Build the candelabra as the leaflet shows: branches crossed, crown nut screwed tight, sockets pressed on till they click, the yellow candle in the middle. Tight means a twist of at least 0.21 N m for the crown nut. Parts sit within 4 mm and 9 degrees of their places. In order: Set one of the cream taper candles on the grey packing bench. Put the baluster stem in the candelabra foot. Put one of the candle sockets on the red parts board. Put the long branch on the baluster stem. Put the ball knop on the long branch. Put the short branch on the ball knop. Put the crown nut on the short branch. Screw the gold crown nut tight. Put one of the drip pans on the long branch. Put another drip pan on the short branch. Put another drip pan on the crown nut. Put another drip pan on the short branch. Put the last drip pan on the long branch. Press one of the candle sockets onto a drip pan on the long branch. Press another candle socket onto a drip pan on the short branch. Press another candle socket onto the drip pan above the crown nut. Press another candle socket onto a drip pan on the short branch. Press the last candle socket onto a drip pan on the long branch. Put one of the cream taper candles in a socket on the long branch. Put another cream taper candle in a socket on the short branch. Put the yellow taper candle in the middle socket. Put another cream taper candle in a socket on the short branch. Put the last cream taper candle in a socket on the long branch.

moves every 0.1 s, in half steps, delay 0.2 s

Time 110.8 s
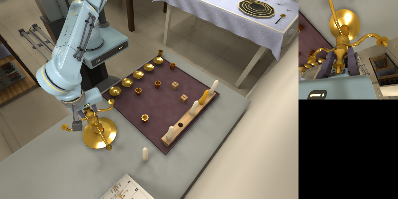C555 R447628322500600500413500450032e456561402

R500500500500504500500
R499500502500516500500
R499500504500532500500
R498500506500540500500
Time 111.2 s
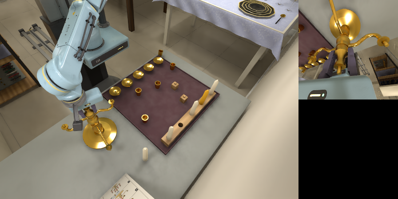C555 R447628323500600500413500451031e456561402

R498500506500538500500
R499500504500524500500
hold
hold
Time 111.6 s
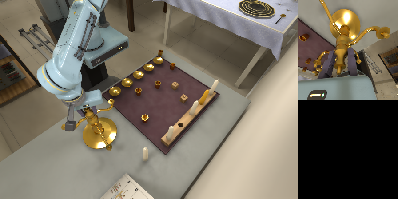C555 R447628323500600500403500474031e457561403

hold
R500500500
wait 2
Re509506499
Re522516500
Re529524498
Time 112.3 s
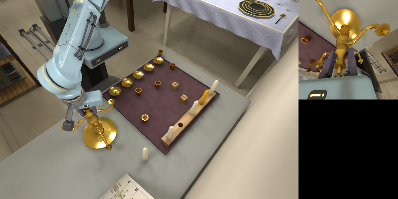C555 R447628324500600500403500475031e458562403

Re530528499
Re529532496
Re529534496
Re527534495
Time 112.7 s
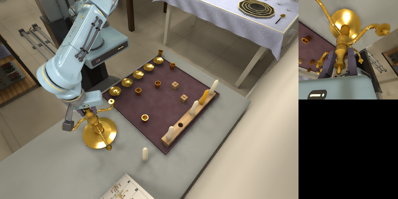C555 R447628324501600500403501476031e464568403

Re526534495
Re524534494
Re522536493
Re517530496
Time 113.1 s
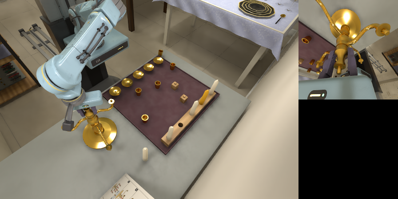C555 R447628324501600500403501476031e470575402

hold
hold
R500500500500500500514
R500500500500500500513
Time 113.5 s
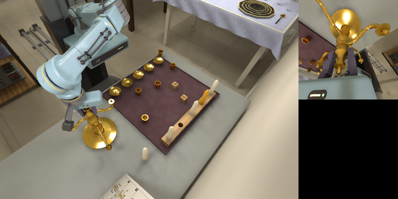C555 R447628324501600500403501476031e472578401

hold
hold
R500498500
R496486499
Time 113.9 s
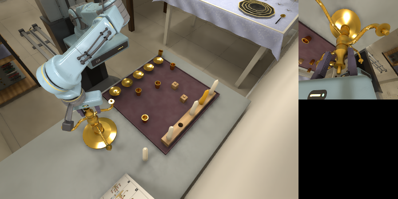C555 R447628324501600500403501476044e472578401

R494470500
R495452502
R499442508500500500526
R503454516497502501500
